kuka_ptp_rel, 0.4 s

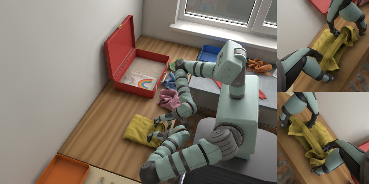R joints 77 40 -95 134 50 -115 143, 392 -47 20, 14 0 -99, 97 20 14, 58, tips 13 4 104, 18 75 105, 4 75 105. L joints 68 47 -88 137 44 -112 133, 392 76 20, 14 0 -99, -97 21 -14, 57, tips 13 -5 105, 18 -74 106, 3 -75 106. Torso joints 154. Base. Camera 236 957 1171, 22 -71 -67, -94 -33 4

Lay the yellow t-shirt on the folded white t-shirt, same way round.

R: PTP_REL {A1 -0.11, A2 0.13, A3 -0.12, A4 0.00, A5 -0.29, A6 0.19, A7 -0.09}
L: PTP_REL {A1 -0.12, A2 0.08, A3 -0.11, A4 -0.08, A5 -0.32, A6 0.24, A7 -0.10}
L: GRIP(39.8)
L: SET_thumb({thumb_x 0.2, thumb_y -6.1, thumb_z -0.9})
L: SET_index({index_x 0.0, index_y 6.8, index_z -1.0})
L: SET_middle({middle_x -0.2, middle_y 5.2, middle_z 0.2})
